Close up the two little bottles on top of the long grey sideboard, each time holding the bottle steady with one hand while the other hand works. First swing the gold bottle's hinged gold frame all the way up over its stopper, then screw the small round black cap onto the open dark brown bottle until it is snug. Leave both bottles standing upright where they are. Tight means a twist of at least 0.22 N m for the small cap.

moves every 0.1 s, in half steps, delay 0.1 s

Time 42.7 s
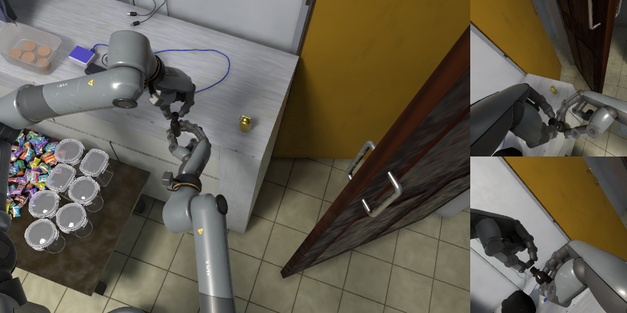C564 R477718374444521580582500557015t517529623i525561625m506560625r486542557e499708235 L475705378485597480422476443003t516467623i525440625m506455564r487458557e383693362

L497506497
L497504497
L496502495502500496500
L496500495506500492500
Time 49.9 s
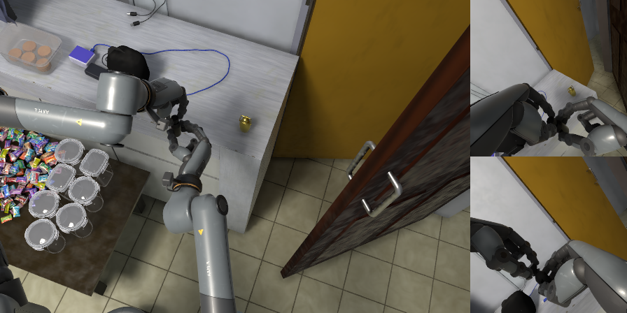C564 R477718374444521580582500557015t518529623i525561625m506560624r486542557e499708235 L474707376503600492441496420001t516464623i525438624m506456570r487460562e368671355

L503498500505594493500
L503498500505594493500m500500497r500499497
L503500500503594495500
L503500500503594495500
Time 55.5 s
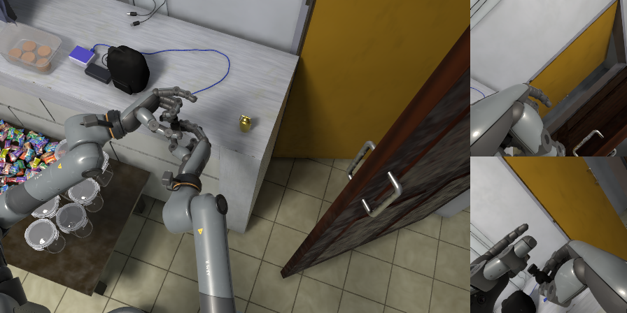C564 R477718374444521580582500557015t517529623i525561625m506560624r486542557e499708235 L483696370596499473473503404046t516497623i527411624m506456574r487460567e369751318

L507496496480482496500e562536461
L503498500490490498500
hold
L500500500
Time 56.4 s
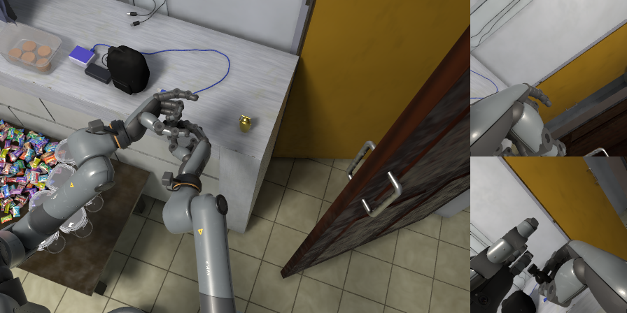C564 R477718374444521580582500557015t517529623i525561625m506560624r486542557e499708235 L484695369598496482481495402043t530490625i528404624m506456581r487460569e378756313

Lt545427463i504459479m500405532r495434550
Lt506424454i504468478m500399502r492404523
Lt485447466m500430478r492416493
Lt488478486i501495495m500480487r495455479
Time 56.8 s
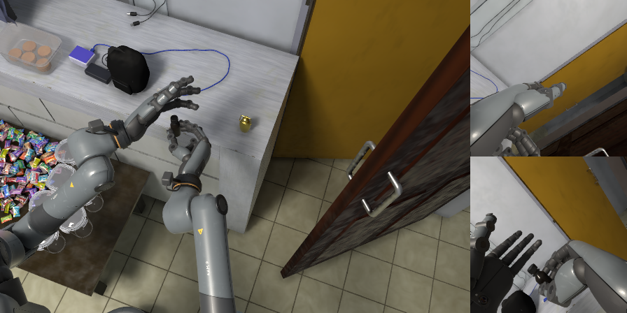C564 R477718374444521580582500557015t517529623i525561625m506560624r486542557e499708235 L484695370598496482481495402031t570406579i533361601m506354608r480373612e378756313

Lt493494497i499506505r498483486
Lt500501500i497525514m500517511r500501500
Lt502502502i495545511m500539513r503525512
Lt501503503i495548500m500552506r505550512
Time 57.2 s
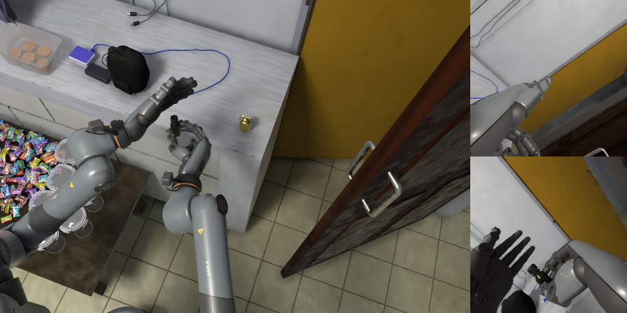C564 R477718374444521580582500557015t517529623i525561625m506560624r486542557e499708235 L484695369598496482481495402007t564401577i530385613m506369616r479366606e378756313

Lt503504503i497534492m500546495r505553501
Lr503535495
Lm500510495
Lr500506497
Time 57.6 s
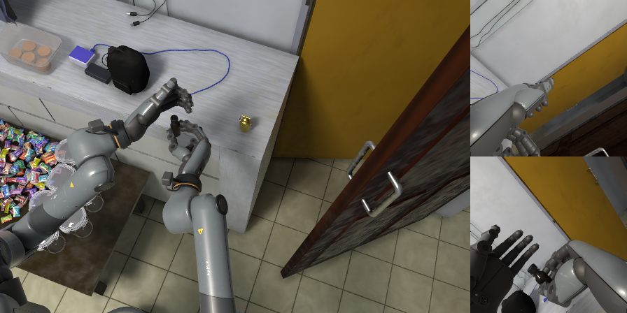C564 R477718374444521580582500557015t517529623i525561625m506560624r486542557e499708235 L484695369598496482481495402000t566405580i527418605m506414611r484418608e378756313

L500500500i500505498m500506497r501508496
L500502500i499513493m500515492r501515491
L500506500i499513493
L503508500498500501500i499512492m500513492r501512491
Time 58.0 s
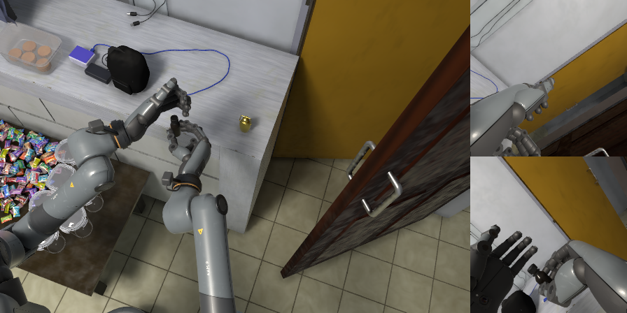C564 R477718374444521580582500557015t517529623i525561625m506560624r486542557e499708235 L484696370598496482481495402000t567405580i526429599m506427605r485432600e377756313

L503510500i500502498m500503498r500502498
L503510500i500502498m500502498r500502498
L502510499498500501500t499499500i500502498m500502498r500502498
L503510497t497498499
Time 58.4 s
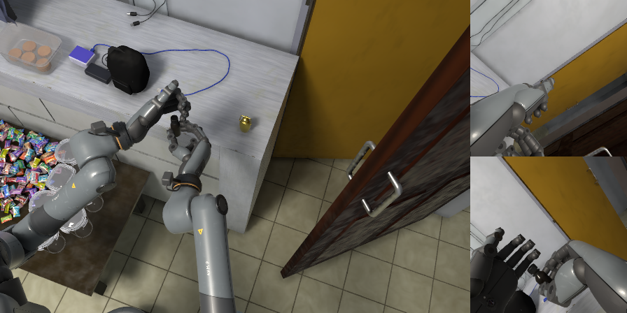C564 R477718374444521580582500557015t517529623i525561625m506560624r486542557e499708235 L485698370598496482481493402000t567405580i526434595m506432601r485436596e377756312

L504510499497500500500i500503498m500503497r500503498
L503510500i500503498m500503497r500503498
L502510499498500501500t497499500i500503498m500503497r500502498
L502508499t497499500i500502498r500502498
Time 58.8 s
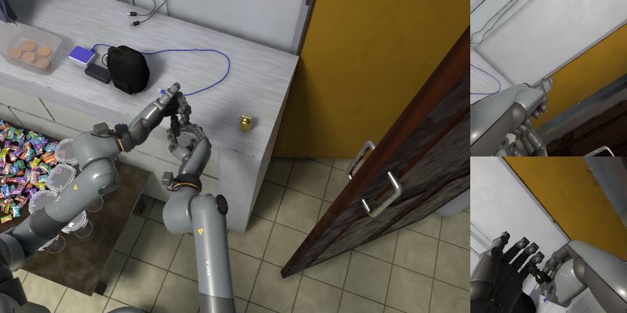C564 R477718374444521580582500557015t517529623i525561625m506560624r486542557e499708235 L485700370598496482481492402000t563403579i526438593m506436597r486440593e377757310

Lt504502501
L500500500
hold
Lt501501500
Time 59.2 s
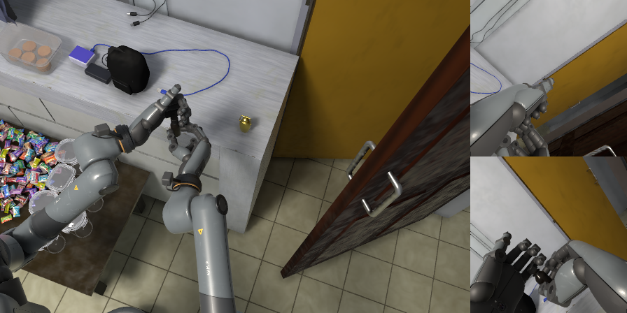C564 R477718374444521580582500557015t517529623i525561625m506560624r486542557e499708235 L485701370598497482481492402000t567405580i526439591m506437596r486441592e377757310

Li500504494m500505494r500504494
Li500506490m500507489r500506489
Li500506490m500507489r500506489
Rt505542479 Li500506490m500507489r500506489
Li500506489m500507488r500507489
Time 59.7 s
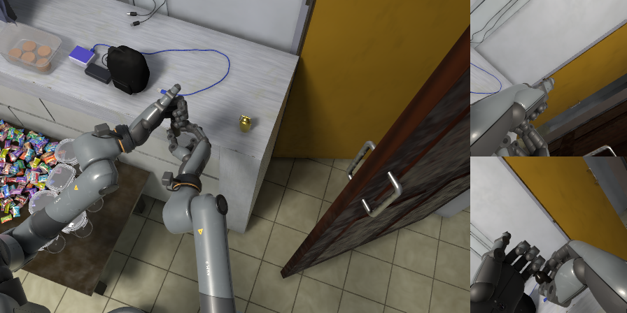C564 R477718374444521580582500557015t517529623i525561625m506560624r486542557e499708235 L485701370598497482481492402000t567405579i525446580m506445584r486448579e377757310

Li500506489m500507488r500500501
Li500500499m500500499r500500501
Li500500501m500500501r500499500
Lt498499499i500499500m500499500r500500499
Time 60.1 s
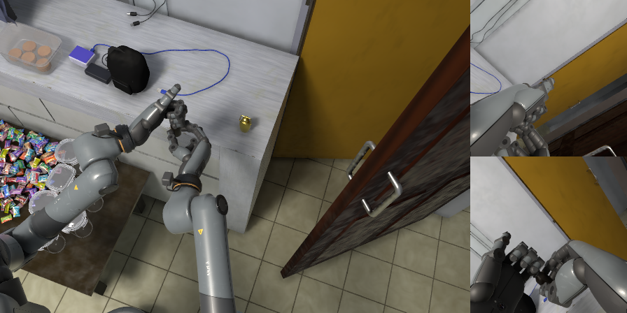C564 R477718374444521580582500557015t515529623i525560624m506560625r486542557e499708235 L485701370598497482481492402000t567405579i525450573m506450576r486450578e377757310

Lt496498499i500500499m500500499
Lt495497499r500500499
Lt494497499i500500499m500500499r500500499
Rt509542479m500479488
Lt496499499r500500499
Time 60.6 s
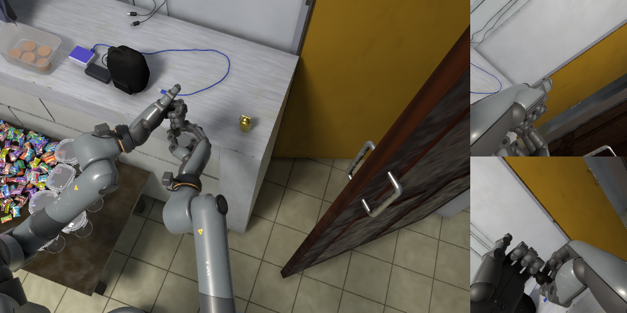C564 R477718374444521580582500557015t515529623i525560624m506560625r486542557e499708235 L485701370598497482481492402000t561402578i525449572m506449575r486450576e377757310

Li500500499m500500498
Li500500499
Lt499500500
L500500500
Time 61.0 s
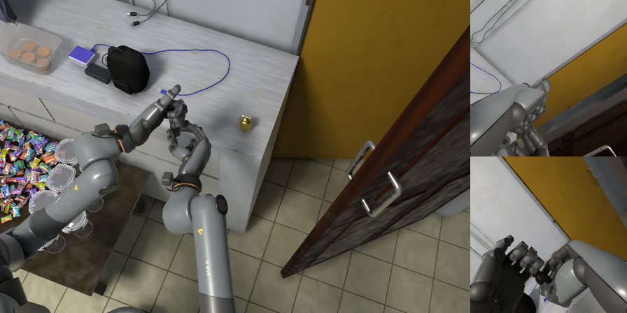C564 R477718374444521580582500557015t516529623i525561625m506560625r486542557e499708235 L485701370598497482481492402000t558401577i525449571m506449573r486450575e377757310

L501500504i500500499m500500499r500500499
L502500506r500501498
Li500500499m500500498
L501500502i500500498m500500497r500501498
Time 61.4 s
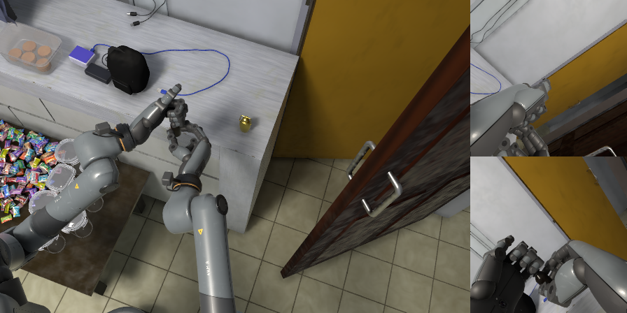C564 R477718374444521580582500557015t517529623i525561625m506560624r486542557e499708235 L486701370598497482481492402000t557401578i525449570m506449572r486451574e378756311

Li500500498r500501498
Li500500498m500500497
Li500500498r500501498
Li500500498m500500498r500500498
L500500500500502500500r500500498
L500500497502514499500i500500498m500500498r500500498
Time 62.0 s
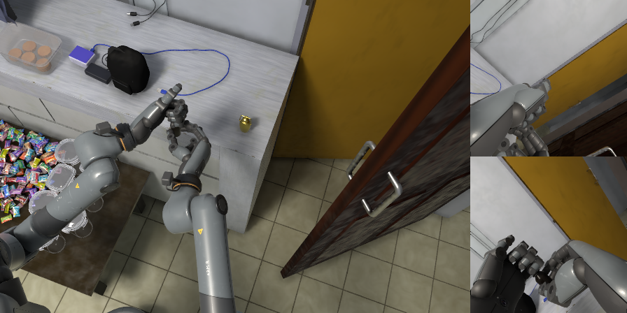C564 R477718374444521580582500557015t517529623i525561625m506560624r486542557e499708235 L486701371598497481481492402000t557401578i526449566m506449568r486452572e378756312

L500500497500524497500m500500498r500500498
L497498500500518497500i500500497m500500497r500500497
Li500500497m500500497r500500497
Lm500500496r500500497
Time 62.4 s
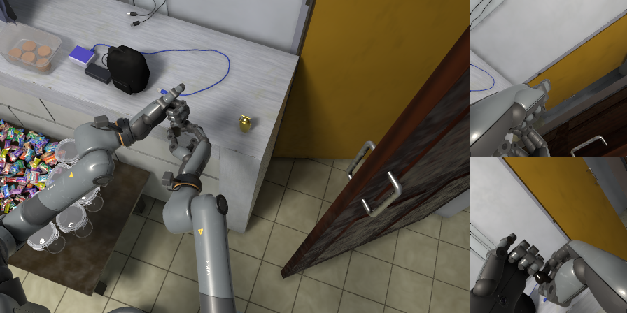C564 R477718374444521580582500557015t517529623i525561625m506559624r486542557e499708235 L486701370595495470470492405000t557401578i526449564m506449566r486453570e371752318

Li500500497r500500497
L502500499501502502500
L499500498500514500500m500499497r500500497
L498500494502526499500i500499497r500500497
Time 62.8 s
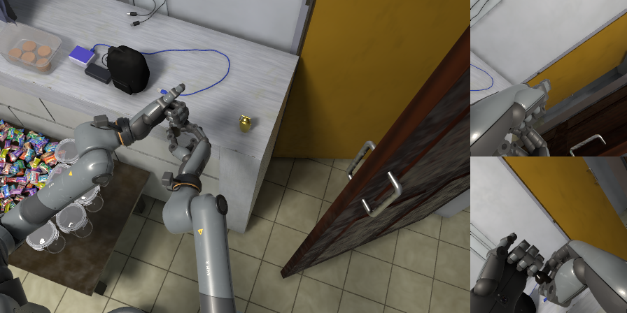C564 R477718374444521580582500557015t517529623i525561625m506559624r486542557e499708235 L486701369595495468468493406000t557401578i525451562m506451564r486453568e368750320

L495500491500532497500i500499496m500499495r500500496
L493498492500530497500r500500496
L496498495502518499500i500499496m500499495r500500496e464448537
L500498497500508500500i500499496m500499495r500500496
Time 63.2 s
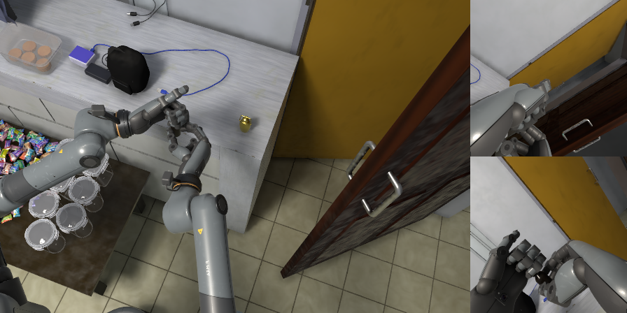C564 R477718374444521580582500557015t517529623i525561625m506559624r486542557e499708235 L485701368586494449449494414000t557401578i525452560m506452561r486455564e357737331

Li500499496
Lm500498495r500499496
Lm500498495r500499496
L496500498500510500500
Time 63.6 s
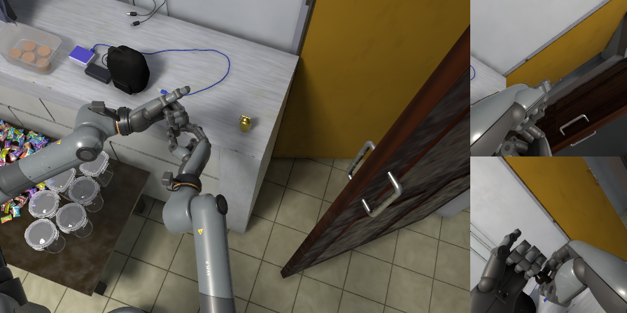C564 R477718374444521580582500557015t517529623i525561625m506559624r486542557e499708235 L485701367585494447447493415000t557401578i525453557m506454557r486456561e357736331

L495500497502522499500m500498496r500499496
L493500495502526499500
L493498495500526497500r500499496
L496498495499518498500
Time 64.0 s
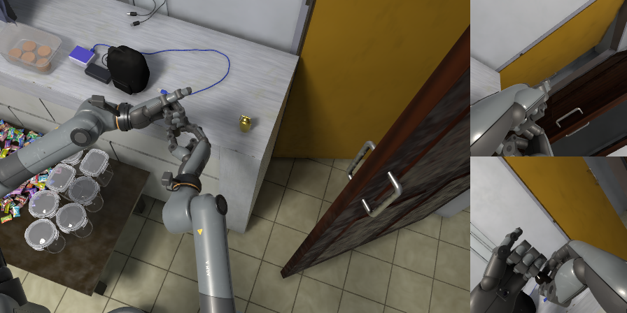C564 R476718374444521580582500557015t517529623i525560625m506559624r486542557e499708235 L483701366576493435435495424000t557401578i525453557m506455554r487457559e360736334

L497498497r500499496
L499498498501500502500
Lr500499496
hold
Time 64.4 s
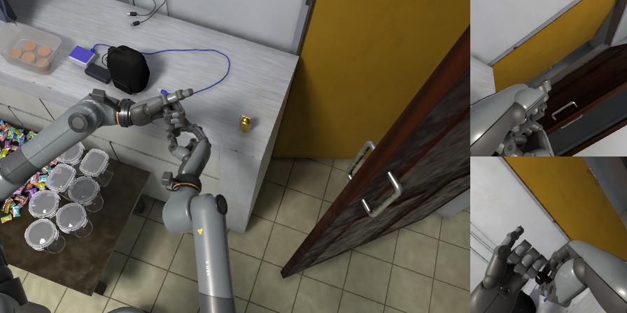C564 R476718374444521580582500557015t517529623i525560624m506559624r486542557e499708235 L483700366572492431431495428000t557401578i525453557m506455554r487458557e361736334

Rm500481490 L497500500500502500500r500499496
L497500497500510500500
L497500497500516500500
L496500498500520500500r500498496
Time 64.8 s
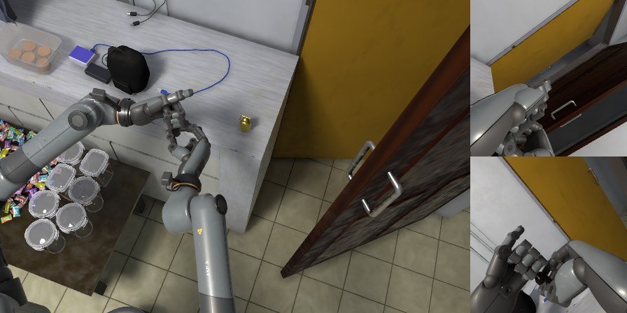C564 R476718374444521580582500557015t517528623i525560624m506559624r486542557e499708235 L483701365568492427427496432000t557401578i525453557m506455554r487459555e364738335

L496500498500520500500
L499500498500514500500r500498496
L499498498
Lr500498497
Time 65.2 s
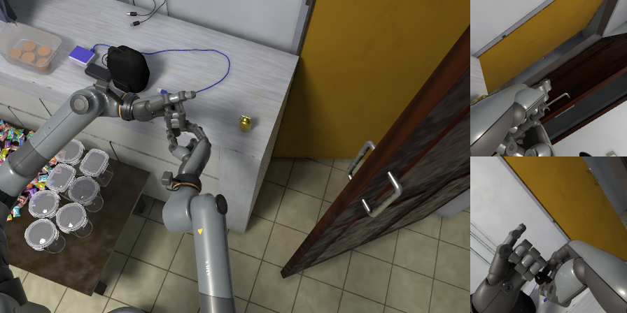C564 R477718374444521580582500557015t517528623i525560624m506559624r486542557e499708235 L482701365559491420419496441000t557401578i525453557m506455554r487460553e368738336

Lr500498497
L498500501501502502500r500498497
L497502500501512502500r500498497
L495500497502524499500r500498497
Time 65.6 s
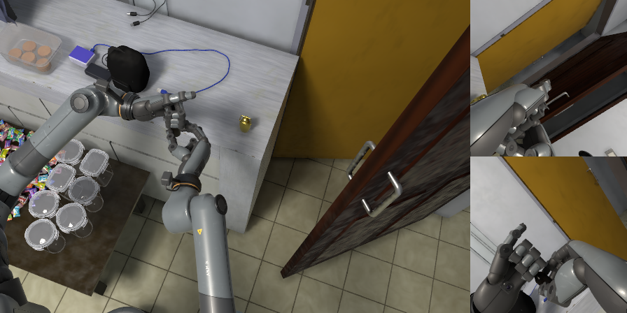C564 R476718374444521580582500557015t517528623i525560624m506559624r486542557e499708235 L482700365558492419419496442000t557401578i525453557m506455554r487460551e368738337

L492500497500532497500r500498497
L492500497500530497500r500498497
L495500497502518499500r500498497
hold
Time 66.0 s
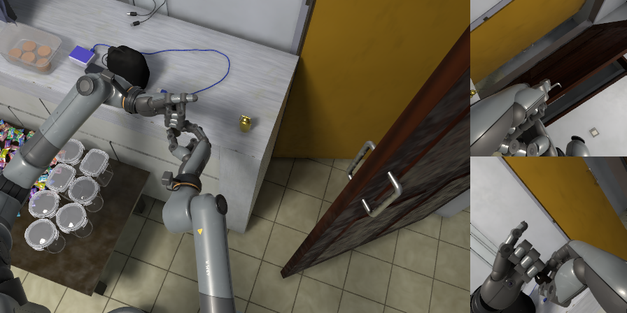C564 R477718374444521580582500557015t517529623i525560624m506559624r486542557e499708235 L480701363539491408408499461000t557401578i525453557m506455554r487461549e376738341

L499498498501502502500
hold
hold
L497500500500510500500
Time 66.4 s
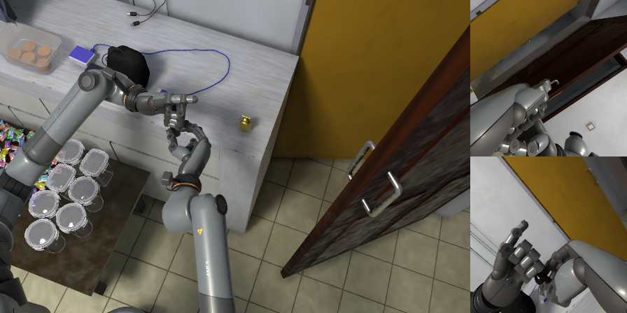C564 R477718374444521580582500557014t518529623i525560624m506559624r486542557e499708235 L479700363538491408407499462000t557401578i525453557m506455554r487461548e376737341

L493500498502520499500
L493500498502522499500
L493500498500522497500
hold
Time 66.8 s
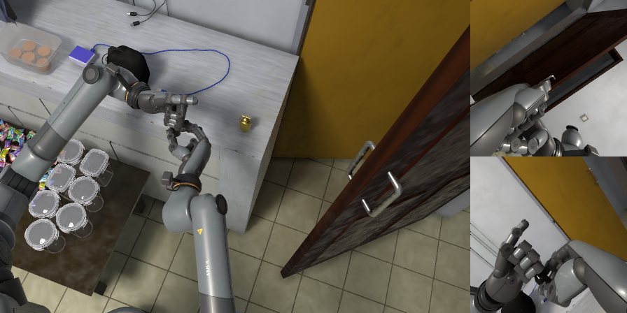C564 R477718374444521580582500557014t518529623i525560624m506559624r486542557e499708235 L478701363527491404404499473000t557401578i525453557m506455554r487461548e380736343

L500498500500504500500
L500498500
hold
L500500500500502500500
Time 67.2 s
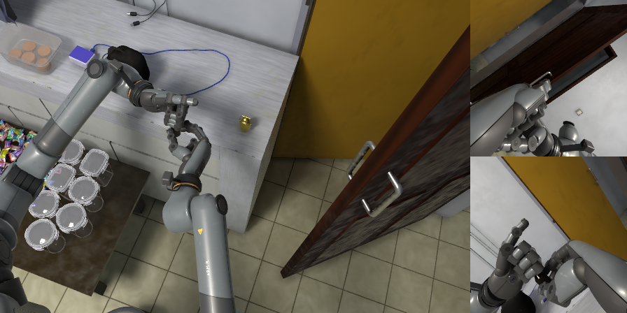C564 R477718374444521580582500557014t518529623i525560624m506559624r486542557e499708235 L477700363522491403402500478000t557401578i525453557m506455554r487461548e382736344

L496500498500512500500
L490500498502524499500
L490500498503528497500
Rt505543478m500483491 L492500499502526499500
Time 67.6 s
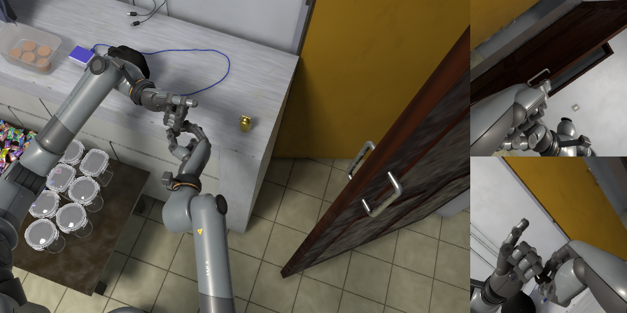C564 R477718374444521580582500557014t518528623i525560624m506559624r486542557e499708235 L476700362513491401401501487000t557401578i525453557m506455554r487462548e385734346

L494500500500518500500
hold
hold
L498500501
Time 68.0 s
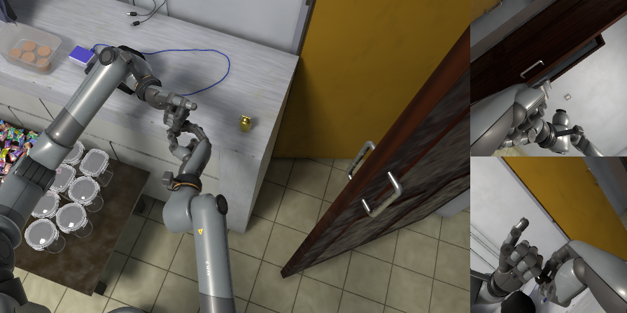C564 R477718374444521580582500557014t517529623i525560624m506559624r486542557e499708235 L474700362501491400400501499000t557401578i525453557m506455554r487462548e390732348

L497500503
L497498503
L496498501m500498499
hold
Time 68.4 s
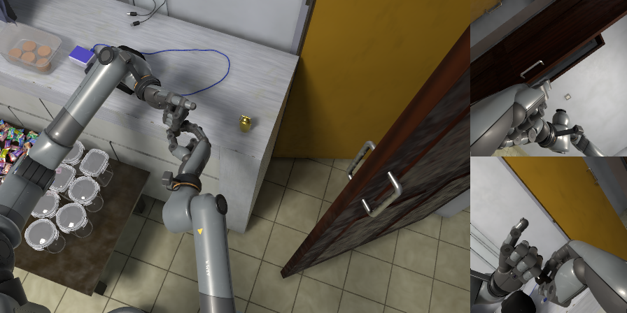C564 R477718374444521580582500557014t517529623i525560624m506559624r486542557e499708235 L474700363501491400400501499000t557401578i525453557m506455554r487462548e390732348

hold
L498500501i500498499
Lr500498498
hold
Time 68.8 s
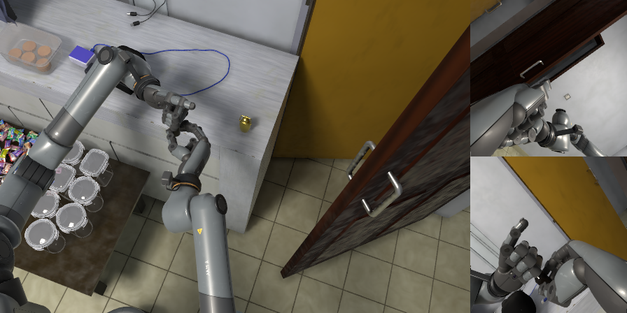C564 R476718374444521580582500557014t517529623i525560624m506559624r486542557e499708235 L473700363500491400400502500000t557401578i525453557m506455554r487462548e390732348

L500498500i500499498
hold
L500496500m500499499
Li500499499r500499499
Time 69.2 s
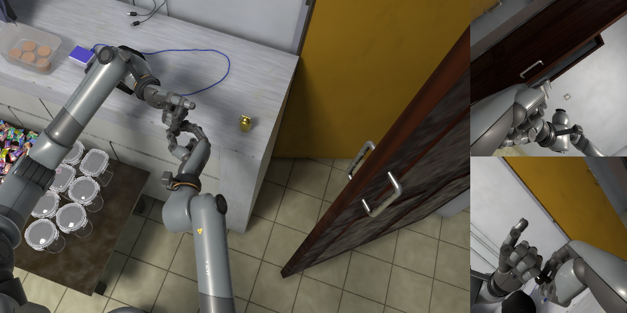C564 R477718374444521580582500557014t517529623i525560624m506559624r486542557e499708235 L474700363500491400400502500000t557401578i525454556m506456554r487462548e390732348

hold
L498498501
hold
hold
L500496500
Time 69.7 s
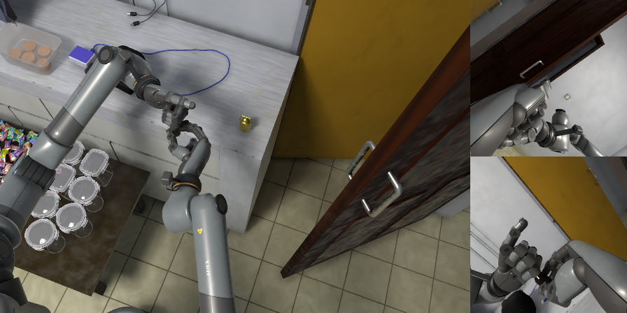C564 R477718374444521580582500557014t517529623i525560624m506559624r486542557e499708235 L473700363500491400400502500000t557401578i525454556m506456554r487462548e390732348

L502494499
L502492499
L502492499
Lt501500500m500499499
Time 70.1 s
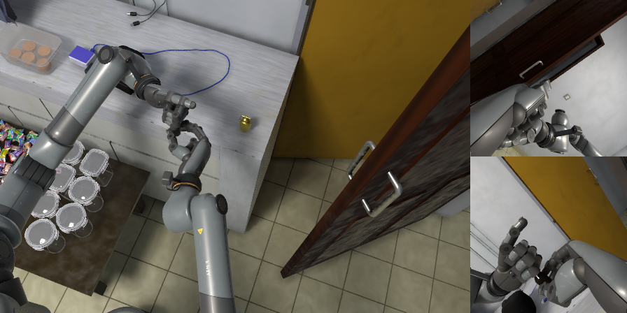C564 R477718374444521580582500557014t517529623i525560624m506559624r486542557e499708235 L474699363500490400400501500000t557401578i525454556m506456554r487463548e390732349

Lt502500500
L500496500t503501501i500499500
Lt503501501
L500496500i500500499r500499500
L500486500t502501500i500500506m500500508r500499509
L498476501t503501500i500496520m500495525r500492525
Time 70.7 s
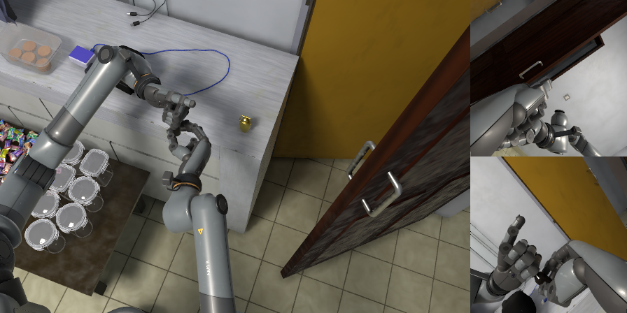C564 R477718374444521580582500557014t517529623i525560624m506559624r486542557e499708235 L474699363500490400400501500000t561402578i525454557m506456554r487462547e390732349

L498476501t505502501i500489529m500489534r499485533
L500478500t505502501i500490522m500484529r499484527
L500486500i500492512m500487516r499488516
Li500494505m500493507r500494508
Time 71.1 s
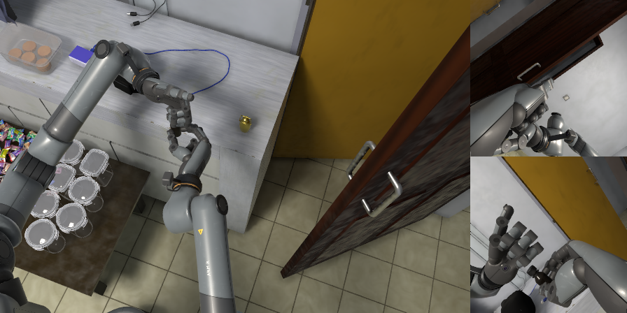C564 R477718374444521580582500557014t516529623i525560624m506560624r486542557e499708235 L474693363500491400400502500000t566404579i525446584m506445588r486448581e391730350

hold
Lm500499501
hold
Lt507509506i500499510m500501499
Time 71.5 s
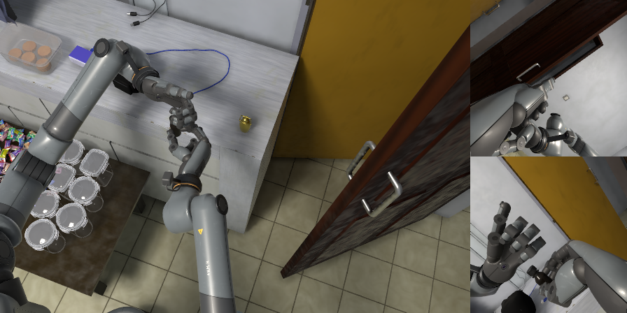C564 R477718374444521580582500557014t516529623i525560624m506560624r486542557e499708235 L474693363500491400400501500000t567405579i526441588m506440592r486445587e391730350

Lt511536523i500489528m500505496r500503497
Lt496567539i502468535m500511489r501509491
Lt459589539i503459525m500513487r501513486
Lt442577523i503466508m500509490r501512485
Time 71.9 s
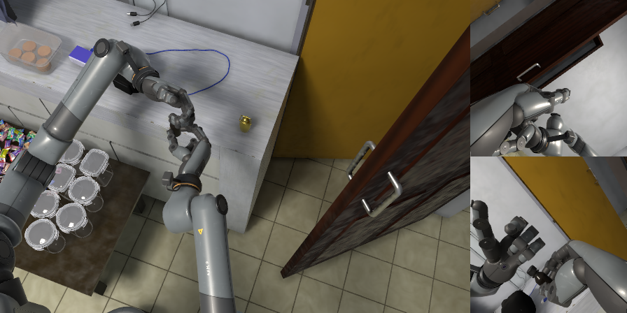C564 R477718374444521580582500557014t516529623i525560624m506560624r486542557e499708235 L474693363500491400400501500000t574449609i527420622m506448585r486450581e391730350

Lt456548505i502483498m500504494r500506490
Lt479522496m500503495r500502494
Lt490508497r500501496
hold
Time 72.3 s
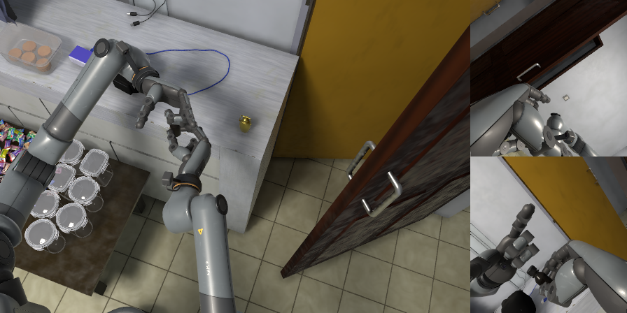C564 R477718374444521580582500557014t516529623i525560624m506560624r486542557e499708235 L474693363500491400400501500067t523511622i529398625m506455576r487459569e391730350

L500500500500498500500t495490501i500502500
L500500506500494503500t498484502i499507500
L498500513500488506500t499482502i499509500e477494501
L494500524499480508500t500485501i499508499
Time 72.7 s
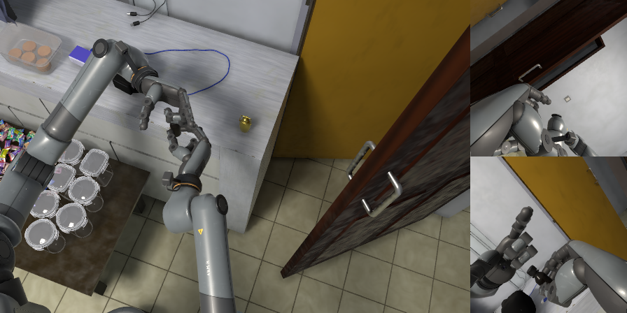C564 R477718374444521580582500557014t516529623i525560624m506560624r486542557e499708235 L474693365505491401400499495050t517499624i528406626m506456575r487460566e388729350

L492502531499472514500t500488500i499508499
L494502532499468517500t500488500i499510500
L495502534498466515500t500489500i499511500
L494502535498466515500t500491500i499511500
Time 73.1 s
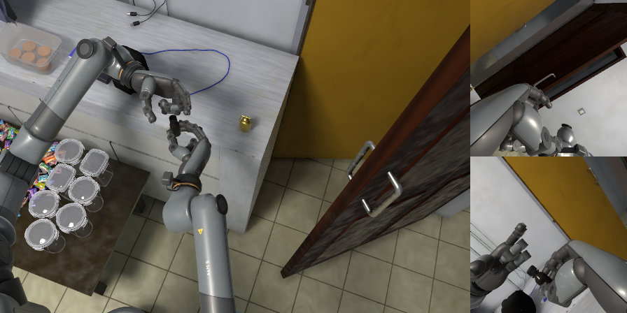C564 R477718374444521580582500558014t516529623i525560624m506560624r486542557e499708235 L474694372529492405405488472030t517484624i527418625m506456575r487460566e379728349

Rt508543478i498478490m500481490 L494504532499466517500t500494500i499511500
L494508527499466517500t500503500i500502500
L493514519498466515500t500504500i500502500
L492524509498468515500t500498500i500504500
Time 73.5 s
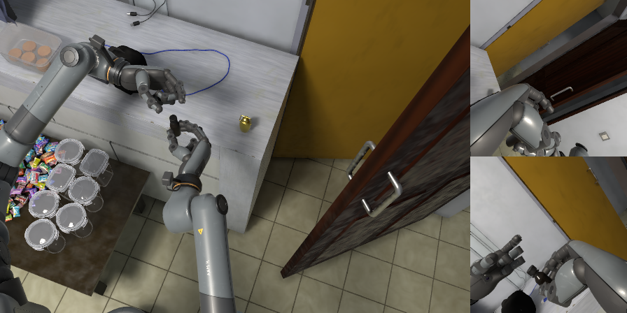C564 R477718374444521580582500557014t516529623i525560624m506560624r486542557e499708235 L473696379553496415417476449024t517482624i526425625m506456575r487460566e368726346

L491532502499468517500t500494499i499507499
L492536499500468516500t500499500i500502500e438488469
L490536498499470514500t500499500i500501500e441484469
L490536495499470514500
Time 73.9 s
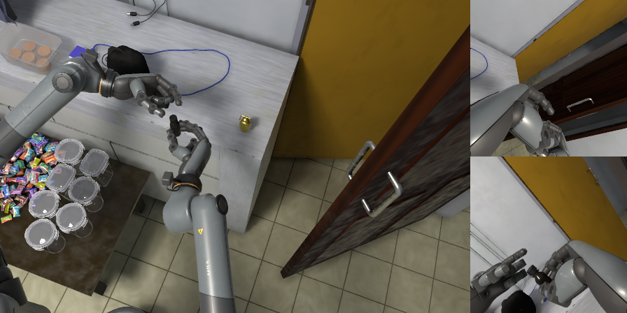C564 R477718374444521580582500557014t516529623i525560624m506560624r486542557e499707235 L472704380572504430435467432019t517479624i526429625m506456575r487460566e355724340

L493532495498474513500t500499500
L496522495498480510500t500499500
L497514497500488506500
hold
